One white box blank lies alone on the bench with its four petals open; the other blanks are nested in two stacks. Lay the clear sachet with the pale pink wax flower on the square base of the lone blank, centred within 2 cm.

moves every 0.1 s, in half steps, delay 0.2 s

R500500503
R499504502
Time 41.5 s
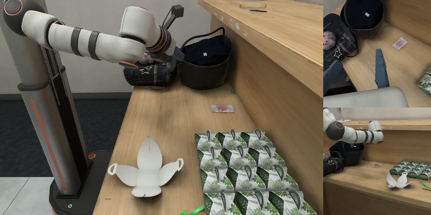C530 R513551414549554568582499443096e421516387

R499516502e500516500
R500530503e500532497
R500542503e500542500
R499552502e502544504
R499546502e500542503
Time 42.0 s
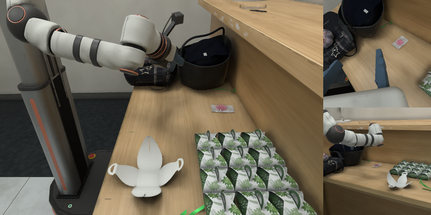C530 R513558414549554568582499443096e421522387

R500540503e500540500
R500538503e501540498
R499540502e500540500
R499538502e498538499
R499538502e501538498
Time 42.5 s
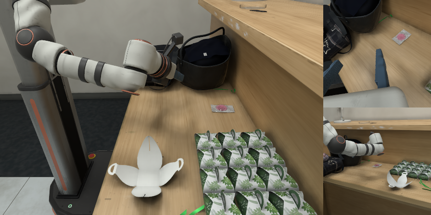C530 R513570414549554568582499443096e421534388

R499532502e500536497
R499522502e498530493
hold
R500500503
hold
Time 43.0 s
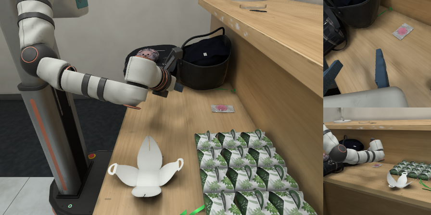C530 R513577414549554568582499443096e421542387

hold
hold
R512504502497508503497
R527510502495516509492
R537512503492522512500
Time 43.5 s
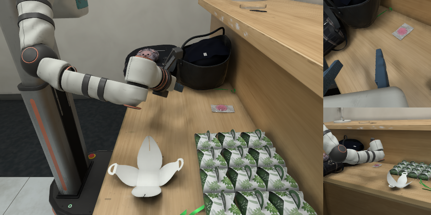C530 R514578414550555567581499441095e421542387

R544512504491526513494
R548512502491528513500
R547514501490528515495
R545514499490530515500
R545512499491530516495
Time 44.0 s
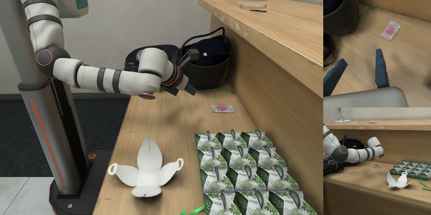C530 R526582414556567549564503423077e430545393

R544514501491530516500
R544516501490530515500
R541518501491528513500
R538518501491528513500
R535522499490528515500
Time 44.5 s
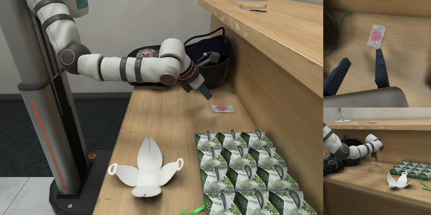C530 R539587414556578527539504408072e442545401

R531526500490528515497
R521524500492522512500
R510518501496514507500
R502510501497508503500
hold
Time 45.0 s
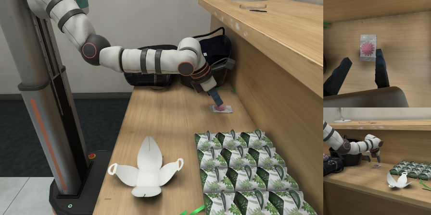C530 R547593414551586509517500401069e452542409

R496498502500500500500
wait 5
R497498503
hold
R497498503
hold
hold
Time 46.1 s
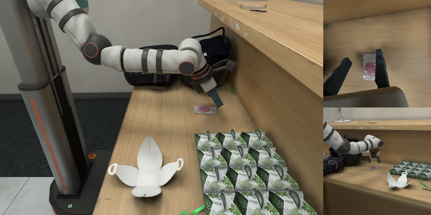C530 R546593414550586508516500401069e452542409

R475508502500496503500
R453518502499492504500
R460526500499492502500
R476530500499496502500
R489520501
R496508502
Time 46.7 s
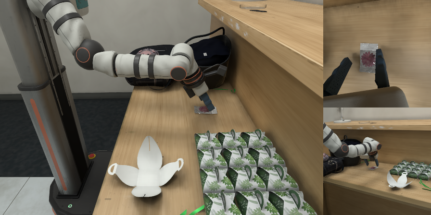C530 R539599414548587510521500402069e446545408

hold
hold
R497500513500498500483
R496502520502498501467
R495502515
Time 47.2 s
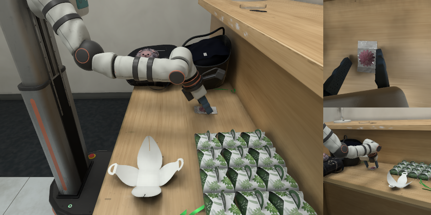C530 R538600415548587510521500402067e445546408

hold
hold
R498494499
R495474493
R487450484
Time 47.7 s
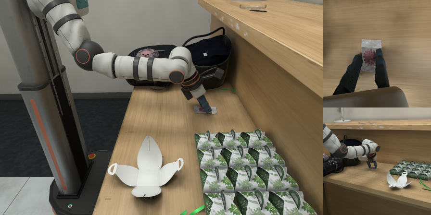C530 R538600416547588511521501402038e445546409

R473440461
R461438441499498502500
R455448427
R450460420499498504500
R447470418499498504500
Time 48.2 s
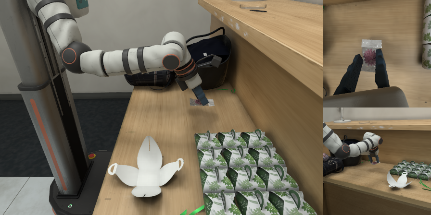C530 R530585403547588511522500403038e438543396

R446478415497498503500
R446484412499498502500
R446488412500498503500
R446492412499498504500
R446494412497498503500
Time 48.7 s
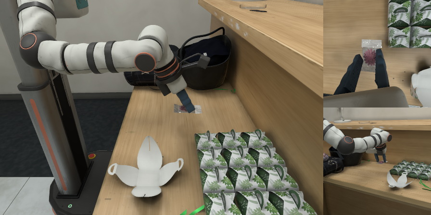C530 R517580382544589512525501403038e428534380

R446496412
R448498416499498502500
R459498434497498503500
R472500455
R485500477
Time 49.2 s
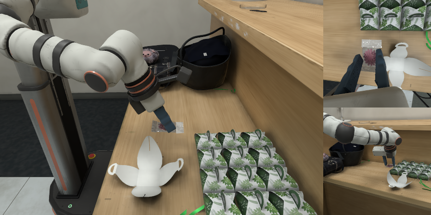C530 R501578356542590512527501404038e416516368

hold
hold
hold
hold
R487502484
R476508464
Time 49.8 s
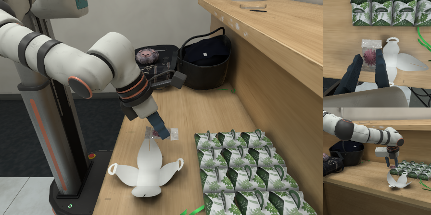C530 R500578353541590512527500404038e416514367

R469526450
R468544449
R476562461
R485574477
R495564493
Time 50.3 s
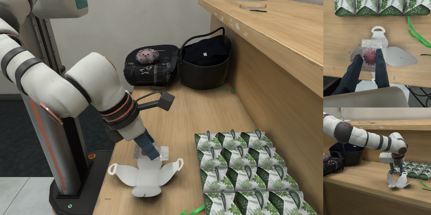C530 R492588341542590512527501404038e416520369

R499544502
R499526504
R497514503
R500504503
R500500503
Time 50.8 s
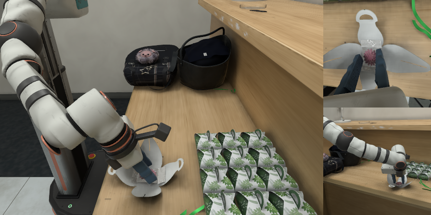C530 R491599340541590512527500404038e421527374

hold
hold
hold
R499498502500498500508
hold
hold
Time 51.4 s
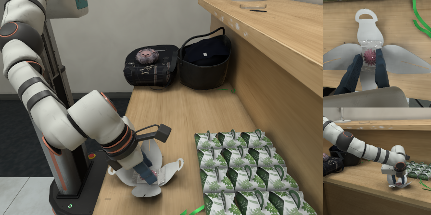C530 R492600340541590512527500404038e422528374

hold
R500496503
R500484503
R499468502
R498448496
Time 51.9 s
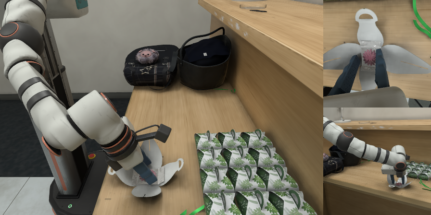C530 R492599340541590512528500404046e421527374

R501430493
R502422491
R503426487500500500540
R505438485500500500540
R505454485500500500540
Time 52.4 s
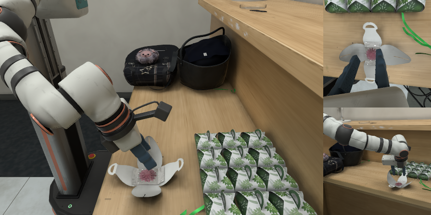C530 R492582337541590512528500404046e417515367

R502474491500500500540
R500492500500500500535
hold
hold
hold
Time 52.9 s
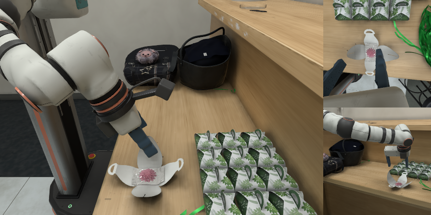C530 R493574334541590512528500404086e418513366

hold
hold
hold
hold
R499498504
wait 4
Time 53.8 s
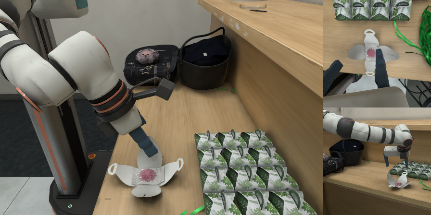C530 R493574335541590512528500404096e418513366

hold
hold
hold
hold
hold
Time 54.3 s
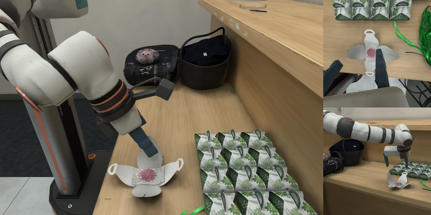C530 R493574334541590512528500404096e418513366

hold
